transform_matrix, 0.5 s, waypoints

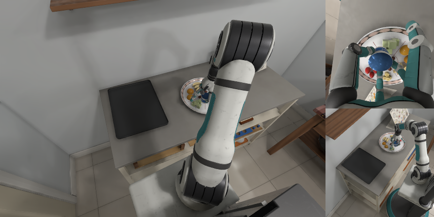R 457 -351 954, 0 0 -100, 88 -48 0, 51, tips 0 -33 147, 90 -29 145, 20 28 147, -19 27 146, -96 -31 142. Base. Camera 10 153 1640, 55 -26 -79, -43 -90 0
matrix: 0.476 0.880 0.004 0.457 0.880 -0.476 0.001 -0.351 0.003 0.002 -1.000 0.954; gripper: 0.051; thumb: 0.000 -0.033 0.147; index: 0.090 -0.029 0.145; middle: 0.020 0.028 0.147; ring: -0.019 0.027 0.146; little: -0.096 -0.031 0.142
base: 0.000 0.000 0.000

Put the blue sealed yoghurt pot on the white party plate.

matrix: 0.476 0.880 0.002 0.439 0.880 -0.476 0.002 -0.421 0.003 0.001 -1.000 0.906; gripper: 0.036; thumb: 0.000 -0.021 0.143; index: 0.089 -0.029 0.145; middle: 0.014 0.019 0.143; ring: -0.014 0.020 0.143
